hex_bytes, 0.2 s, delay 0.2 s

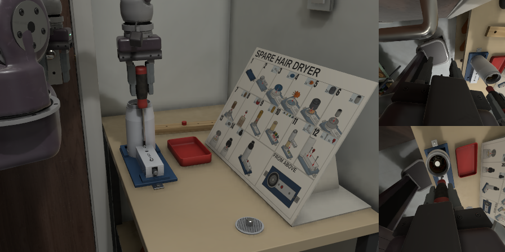R -113 235 869, 1 100 3, 97 -2 26, 30. L -345 228 962, 0 100 0, 100 0 8, 43. Base. Camera 429, 0 35 94, 100 0 0

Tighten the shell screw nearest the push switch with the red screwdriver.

8107F680180F7E5DC4FFF8008008008008008008AB800800800
